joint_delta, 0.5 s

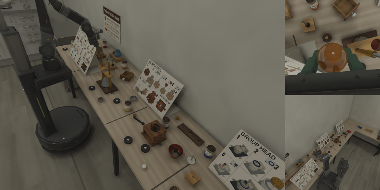R joints 24 14 111 3 33 -6, 405 -217 281, 35 -13 -93, -34 -94 0, 56. Torso joints 530. Base. Camera -316 -1477 982, 55 54 -64, 74 -67 7

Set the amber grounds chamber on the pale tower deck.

R670449566543489397490 B500500500
